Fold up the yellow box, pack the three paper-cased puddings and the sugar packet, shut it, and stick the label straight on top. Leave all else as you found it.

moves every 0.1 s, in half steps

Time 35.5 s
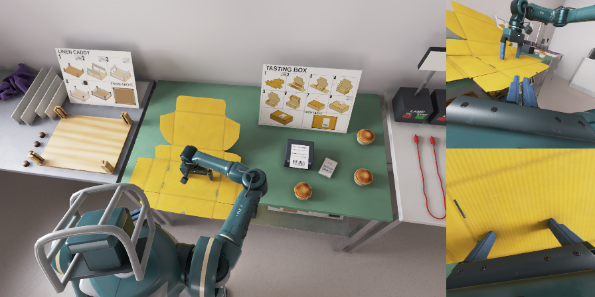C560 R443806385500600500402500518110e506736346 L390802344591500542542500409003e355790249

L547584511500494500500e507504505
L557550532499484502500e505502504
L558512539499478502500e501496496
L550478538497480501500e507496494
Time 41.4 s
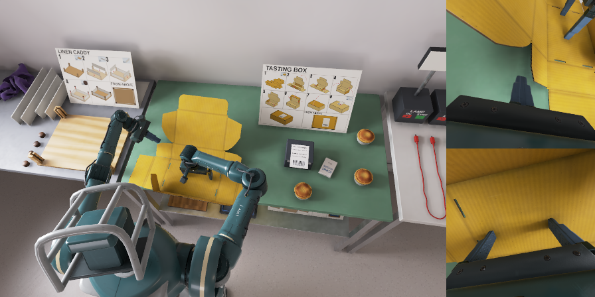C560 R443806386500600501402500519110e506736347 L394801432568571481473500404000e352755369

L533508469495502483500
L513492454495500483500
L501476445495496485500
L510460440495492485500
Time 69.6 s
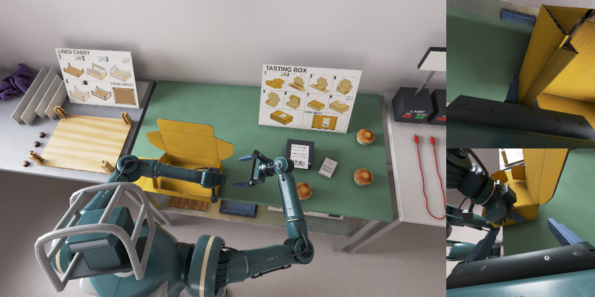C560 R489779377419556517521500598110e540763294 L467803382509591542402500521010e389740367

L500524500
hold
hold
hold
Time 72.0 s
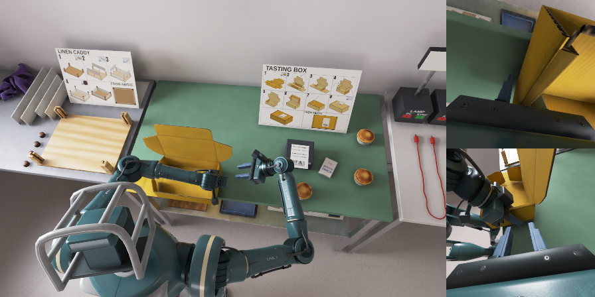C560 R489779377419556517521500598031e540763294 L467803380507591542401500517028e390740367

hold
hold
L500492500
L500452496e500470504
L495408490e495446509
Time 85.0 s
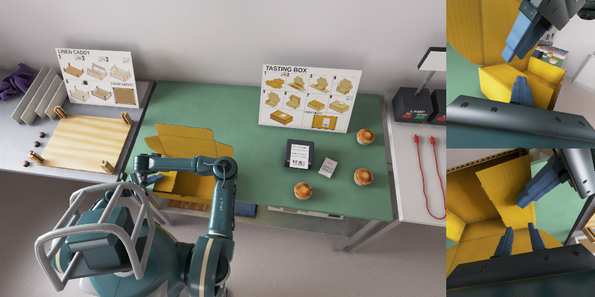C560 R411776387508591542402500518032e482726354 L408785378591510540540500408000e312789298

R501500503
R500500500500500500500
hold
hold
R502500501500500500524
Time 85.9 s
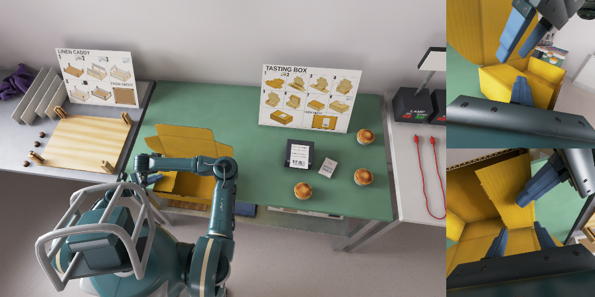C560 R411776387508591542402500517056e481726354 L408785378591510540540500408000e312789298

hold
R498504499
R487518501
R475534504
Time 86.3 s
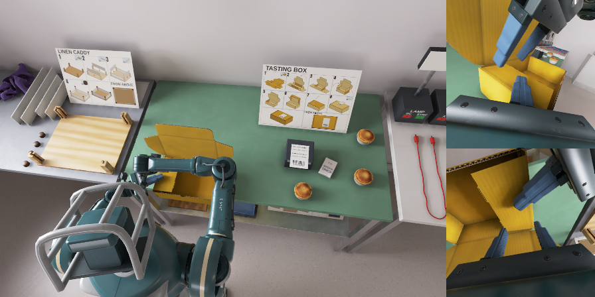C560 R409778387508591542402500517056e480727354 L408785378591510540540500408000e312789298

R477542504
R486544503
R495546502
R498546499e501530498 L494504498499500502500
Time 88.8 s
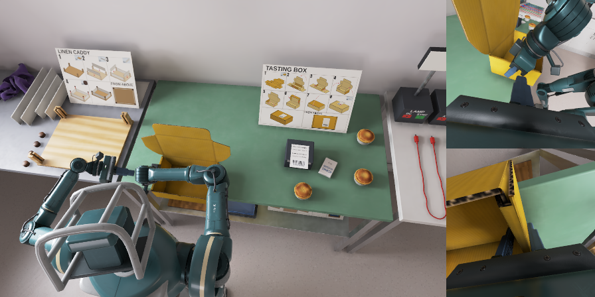C560 R403802388508591541402501517027e472740353 L378778379591542499498500400000e295766314

R497500501501500503490
R500502500501500503490
R500502500500500504490
R500502500500500504490
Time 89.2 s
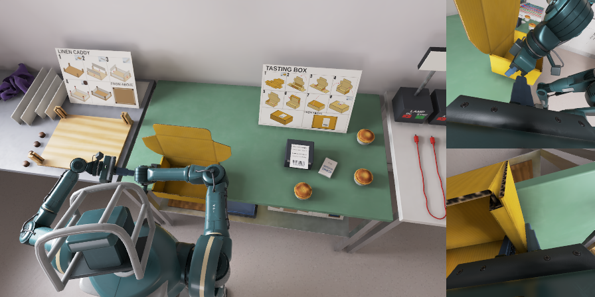C560 R403802388509591541401502517019e471740353 L378778379591542499498500400000e295766314

R500502500500500504491 L499500502
R500502500501500503492
R499502502501500503493 L500500500
R502502501499500502495
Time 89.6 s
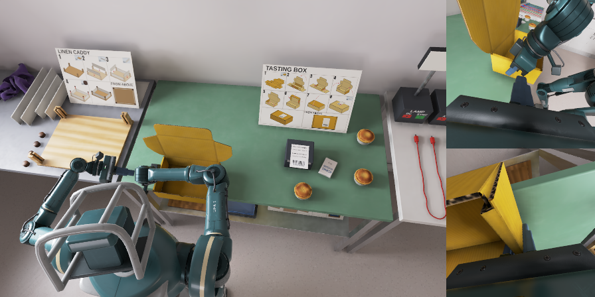C560 R403802388507591542401500517009e472740353 L378778380591542499498500400000e295766314

R502502501500500500495
hold
hold
R500508500500500500508
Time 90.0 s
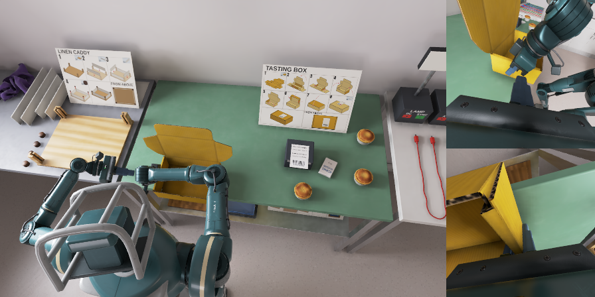C560 R403802388507591542401500517009e472740353 L378778380591542499498500400000e295766314

R500514500
R502518501
R502522501
R502524501
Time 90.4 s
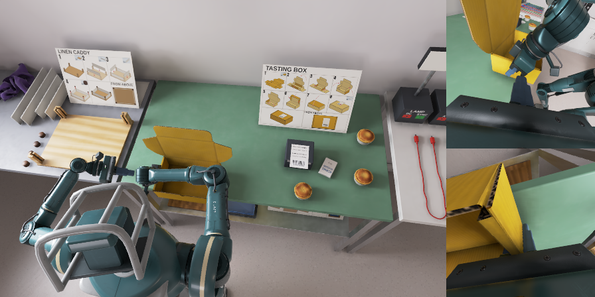C560 R403803388507591542401500517010e472741353 L378778379591542499498500400000e295766314

R500524500
R502524501
hold
hold
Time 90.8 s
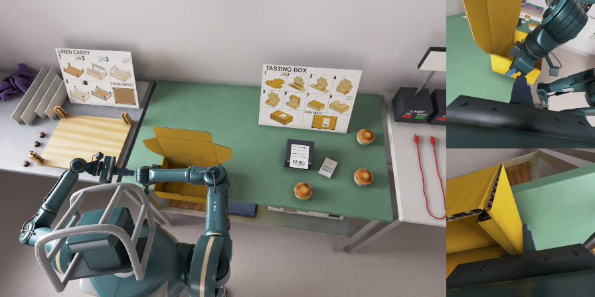C560 R403804388507591541401500517009e472741353 L378778379591542499498500400000e295766314

R499512502 L487500501516520514540
R500504504 L474500501533540527540
R502500522 L470498502538546531540
R507500545 L468498501538546531540
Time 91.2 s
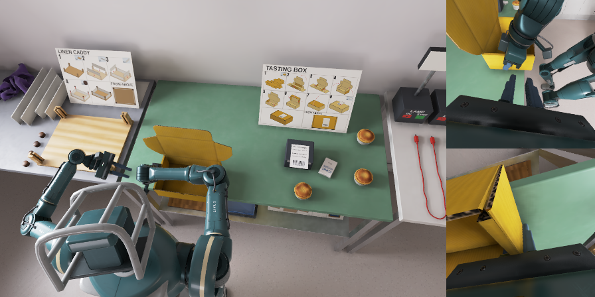C560 R403804391507591541401500517009e472741353 L372778379579560486469520407025e295763321

R508500552 L467498503537546533540
R508500548502498501500 L467498503537546533540
R503500531 L468498505538546531540
L468498505538546531539
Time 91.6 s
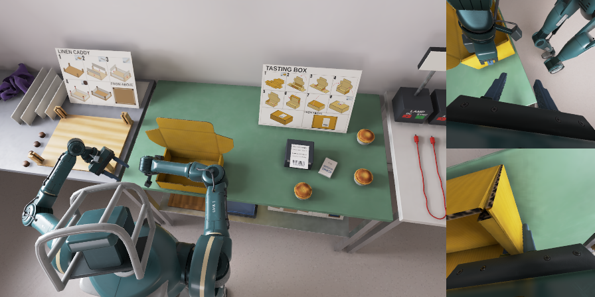C560 R404804400507591541401500517009e471740353 L365777380556581482433531433061e297758330

L466496505537544533500
L466494506537544533500e494468515
L467494509538546531500e490462509
L466494511538546531500e488460504
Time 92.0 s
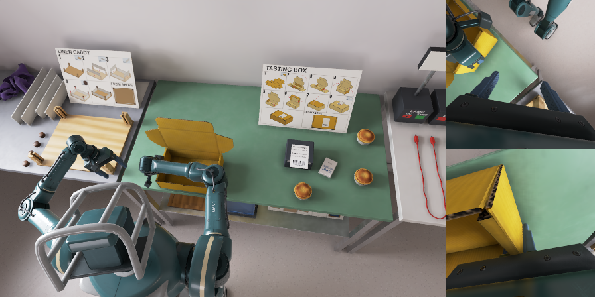C560 R404803400507591541401500516009e471740353 L357776382529595493408526470087e296752333

L468494512538546531500e486464497
L468492512538546531500
L468492512538546531500
L470490512534542530500
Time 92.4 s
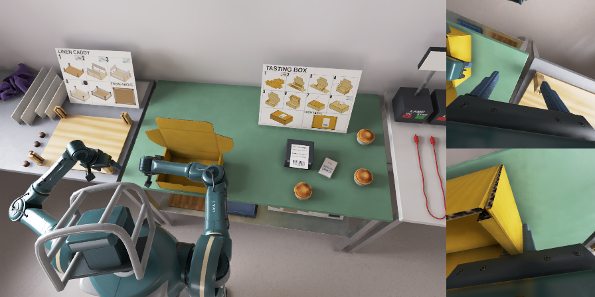C560 R404803400507591541401500516009e471740353 L350774385507599515401506509087e293746331

L482494508521526518500
hold
hold
hold
B501499500
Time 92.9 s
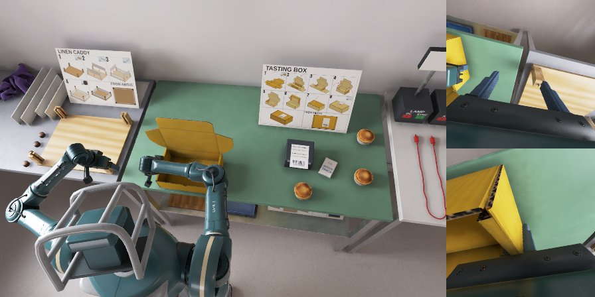C560 R404804400507591541401500516009e471740353 L349773385503598520401500517087e292744330

B503494500
B507487500
B510480499
B513475499
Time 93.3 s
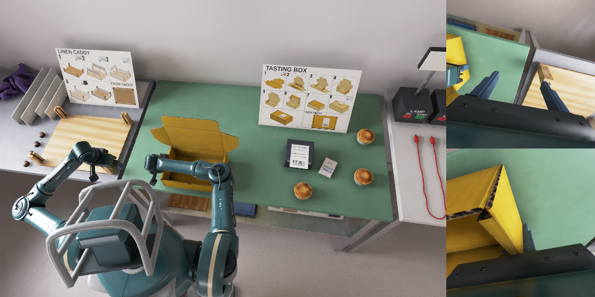C560 R412804402507591541401500517009e476740355 L356773388504598520401500517087e297744332

B515471499
B516468499
B516467499
B516467499
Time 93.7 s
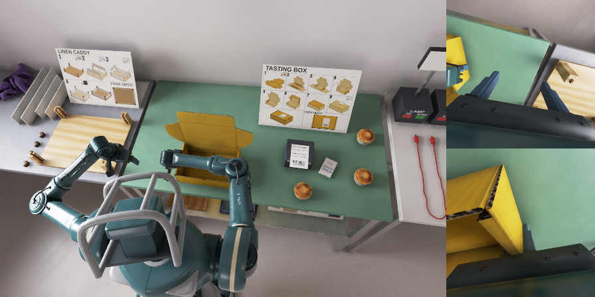C560 R427804406507591541401500517009e491740359 L372773392504598520401500517087e312744336

B516469499
B514473499
B512477500
B509483500
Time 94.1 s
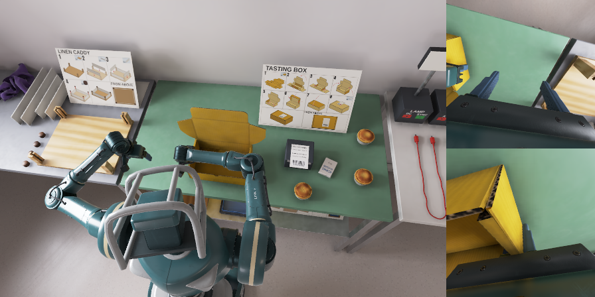C560 R440804410507591541401500517009e505740363 L384773396504598520401500517087e326744341

B505489500
hold
hold
hold
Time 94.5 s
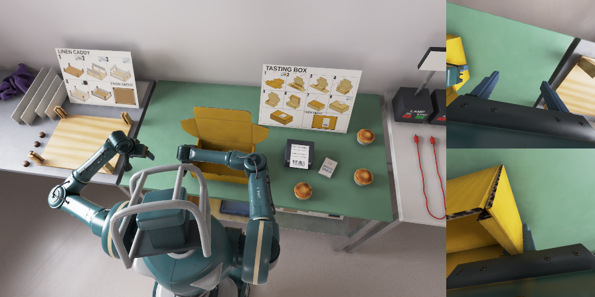C560 R442803411507591541401500517009e508740364 L386773397504598520401500517087e329744342

hold
hold
R500500500500500500540
R500500500500500500540
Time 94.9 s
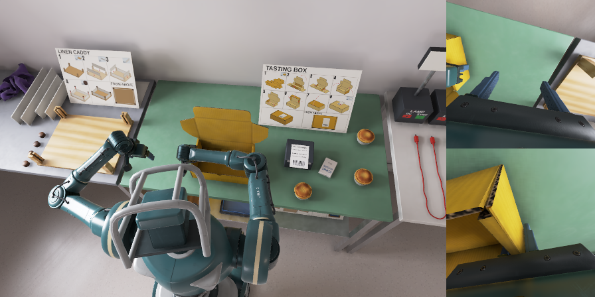C560 R442803410507591540401500517019e508740364 L386773397504598520401500517087e329744341

R500500500500500500540
R500500500500500500540
R499502502502500501540
R499502502502500501540
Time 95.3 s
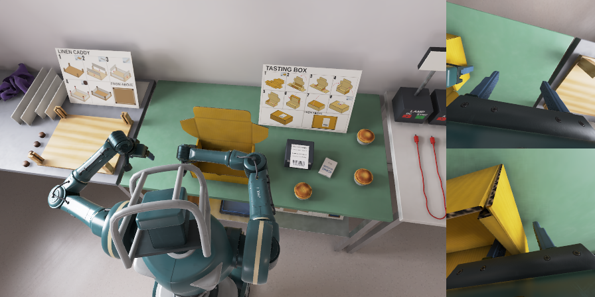C560 R442803411507591541401500517055e508740364 L386773397504598520401500517087e329744341

R500502500500500500536
hold
hold
hold
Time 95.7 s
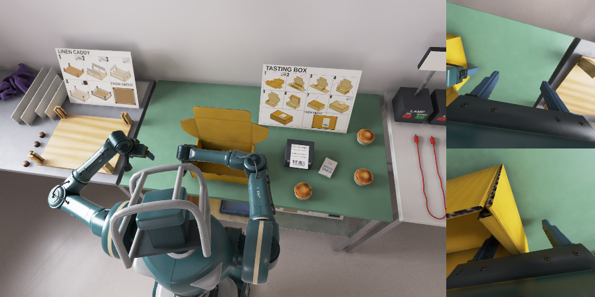C560 R442803411507591541401500517087e508740364 L386773397504598520401500517087e329744341

hold
hold
R502496501
R500466500
R500428500
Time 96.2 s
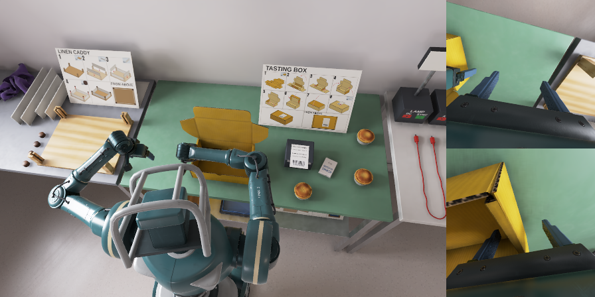C560 R442798411507591541401500517087e508738364 L386773397504598520401500517087e329744341

R498404493
R501396485
R518402479
R540418472498500499500
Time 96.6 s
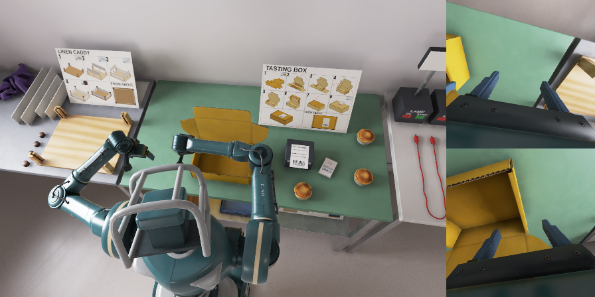C560 R444777407507591541401500517087e512727365 L386773397504598520401500517087e329744341

R571452462494500500500
R600484456491500501500e602500484
R613500454493500502500
R615506453493502502500
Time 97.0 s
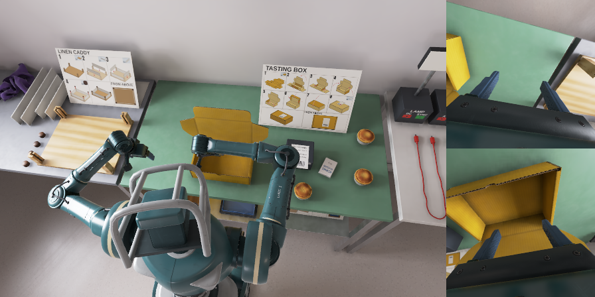C560 R466772397506593537401499516087e533724361 L386773397504598520401500517087e329744341

R614506452491502501500
R613504454491500501500
R615504453492500499500
R615506453492500499500
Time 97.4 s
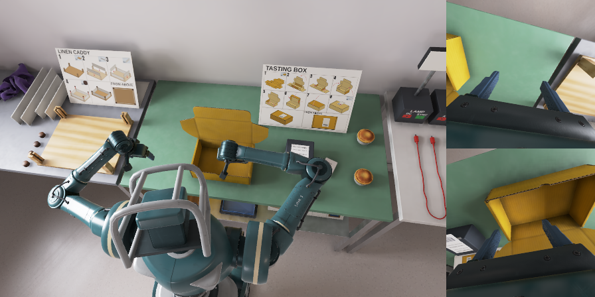C560 R491773387505595532401500516087e557725349 L386773397504598520401500517087e329744341

R614512452491500501500
R612518452491502501500
R612522452491502501500
R611524454491500501500
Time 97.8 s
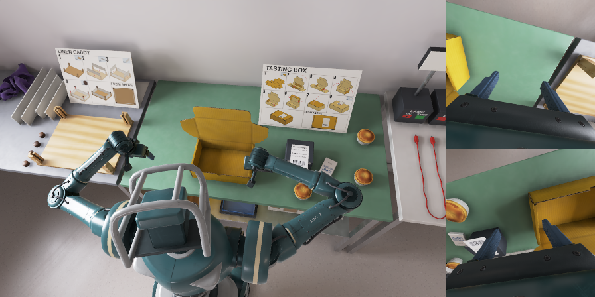C560 R515776377504596526401499517087e576728327 L386773397504598520401500517087e329744341

R611524454491500501500
R611522454492500499500
R610522455492500499500
R608524455491500501500
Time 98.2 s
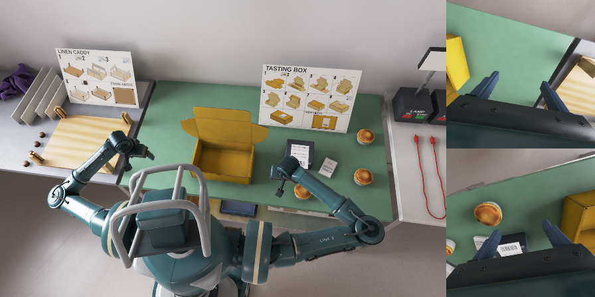C560 R540781366503598520401500516087e586729301 L386773397504598520401500517087e329744341

R611522454493502502500
R603520457494502500500
R563512474
R520506492498500499500
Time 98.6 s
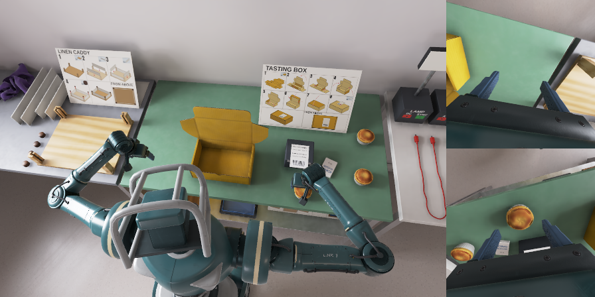C560 R557785359503599517401500517087e587728282 L386773397504598520401500517087e329744341

hold
hold
hold
R504536512
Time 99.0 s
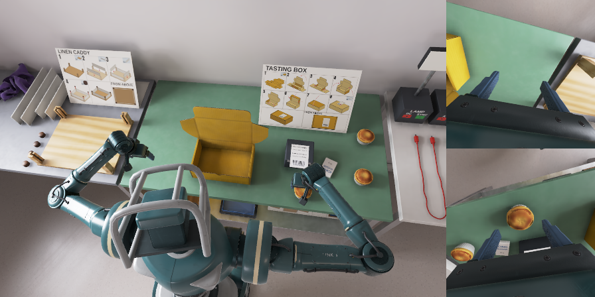C560 R557786360503599517401500517087e587728282 L386773397504598520401500517087e329744341

R507570522
R506576517
R502562507
R500536500
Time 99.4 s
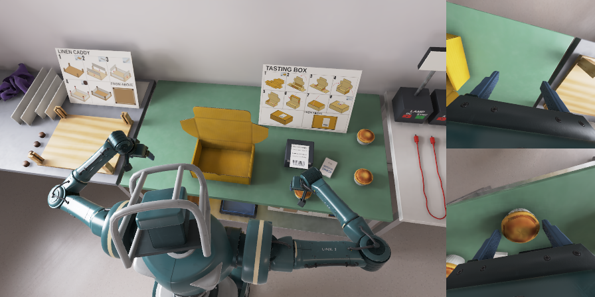C560 R558801362503599516401500517087e587731286 L386773397504598520401500517087e329744341

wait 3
R500500500
hold
R500500500500500500497
R500500500500500500496
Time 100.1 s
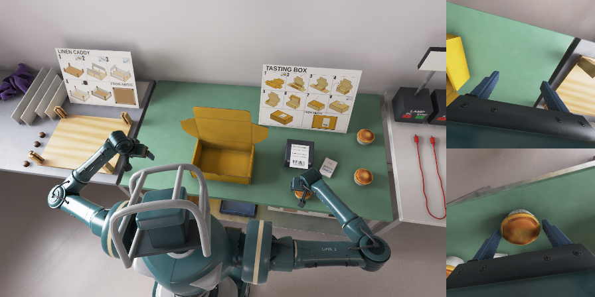C560 R558801362503599517401500517085e587731286 L386773397504598520401500517087e329744341

hold
R500500500500500500497
hold
R500500500500500500497
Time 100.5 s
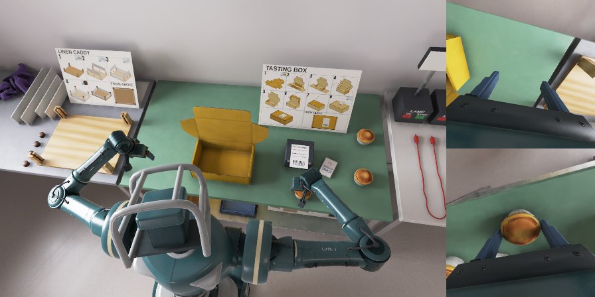C560 R558801362503599517401500517080e587731286 L386773397504598520401500517087e329744341

hold
R500500500500500500497
hold
R500500500500500500497
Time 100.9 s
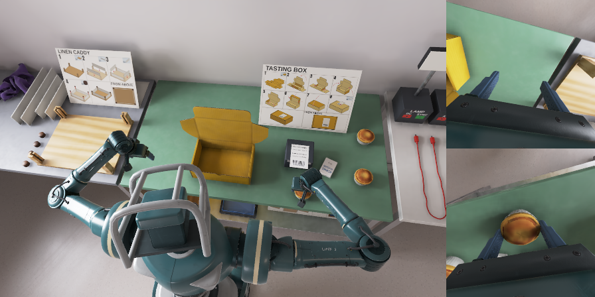C560 R558801362503599517401500517074e587731286 L386773397504598520401500517087e329744341

hold
hold
hold
R500500500500500500497
R500500500500500500496
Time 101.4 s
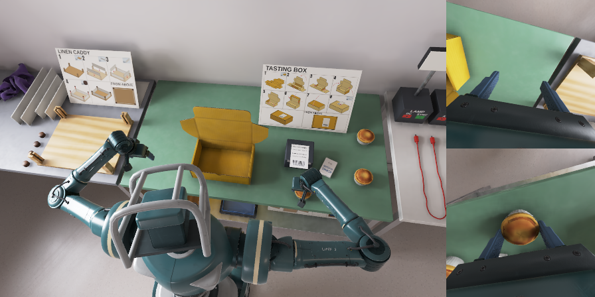C560 R558801362503599517401500517070e587731286 L386773397504598520401500517087e329744341

hold
R500498500
R500494500
R498470499
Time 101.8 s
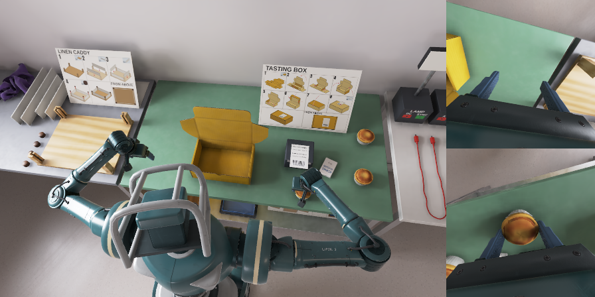C560 R558800362503599516401500517068e587731286 L386773397504598520401500517087e329744341

R499432497500500500497
R496404494500500500496
R488394487500500500509
R463408497498498499497
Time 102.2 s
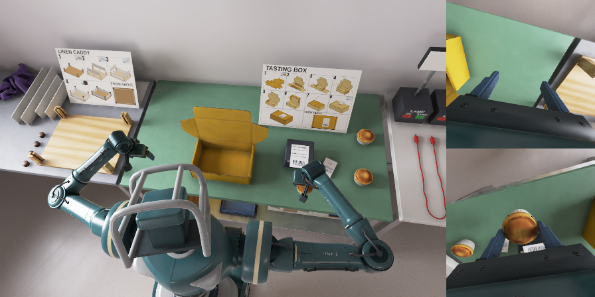C560 R556779361503598517401500517066e587728283 L386773397504598520401500517087e329744341

R423438523498494499500e500492570 Le498500499
R397464547500492500509
R389478557500494500497
R389490559499498502496
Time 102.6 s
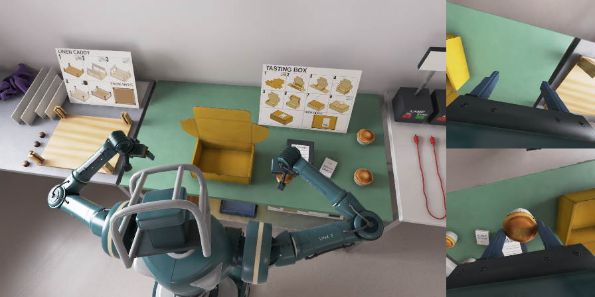C560 R534772371502599516401500512065e585727304 L386773397504598520401500517087e329744341

R389496563500500500509
R390498566502500501497
R392500567e432492614
R393500565e423492606
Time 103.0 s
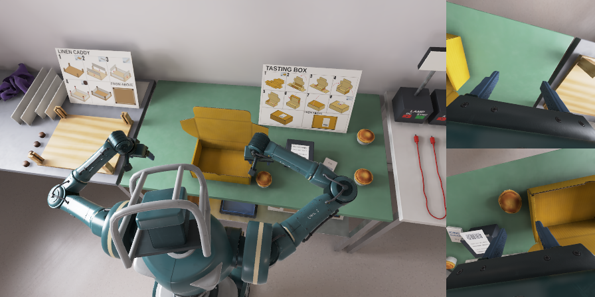C560 R510771385503599516401500513061e573726332 L386773397504598520401500517087e329744341

R398500563500500500497e422490590
R439502537e452494550
R483500511e490502511
hold
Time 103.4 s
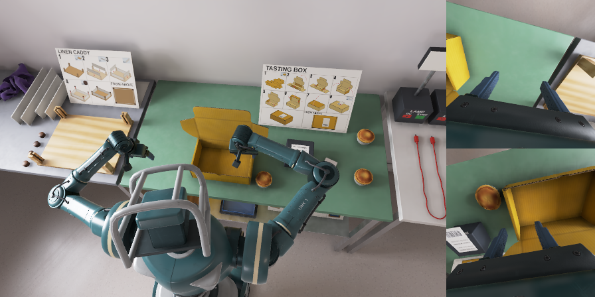C560 R499772392503599516401501513058e561725345 L386773397504598520401500517087e329744342

hold
R499500502
hold
hold
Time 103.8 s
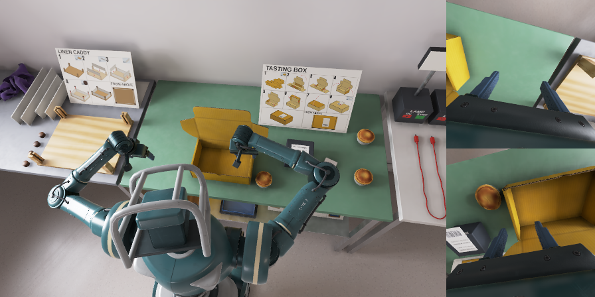C560 R499772392503599516401500513058e562725345 L386773397504598520401500517087e328744341

R540500491500522500529
R577500482500544500500
R592500476500550500500
R592500476500550500500
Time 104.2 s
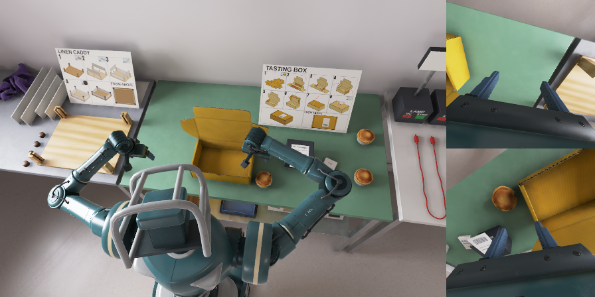C560 R515772388507599515409500542058e569725337 L386773397504598520401500517087e328744341

R592500476500550500500
R587502477500550500500
R574504478500550500500
R557508478501550498500
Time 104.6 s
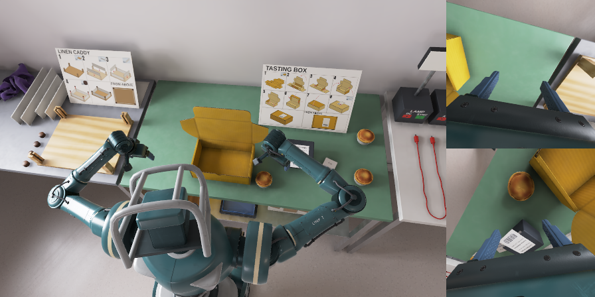C560 R533772383512599511432500574087e578726324 L386773397504598520401500517087e328744341

R525516479501550498500
R490526481500550500500
R458534482500550500500
R434538482500550500500e474506546
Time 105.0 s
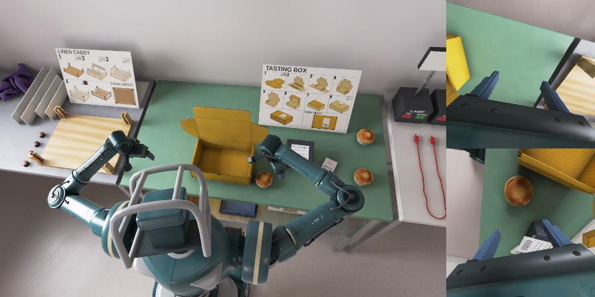C560 R528778379516599506465500594087e577729325 L386773397504598520401500517087e328744341

R423540484500550500500e465512555
R426538486500546500500e463520553
R455524490500528500500e478512530
R486508497
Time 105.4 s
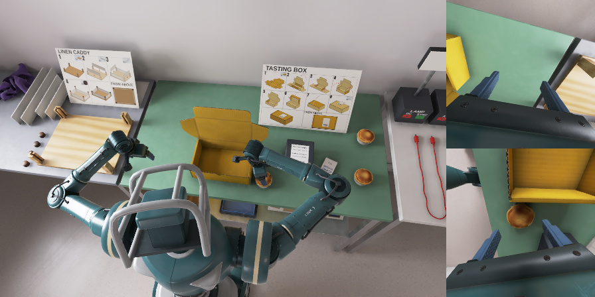C560 R516785376518598501491500600087e570731335 L386773397504598520401500517087e328743341

R498500499502502501500
R500500500
hold
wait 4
R502500501
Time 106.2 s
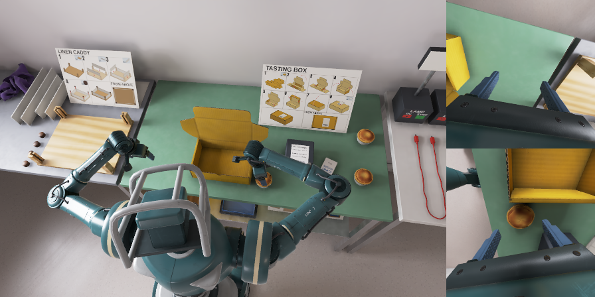C560 R516785376517598502491500600087e570731335 L386773397504598520401500517087e328743341

hold
hold
hold
R511536498
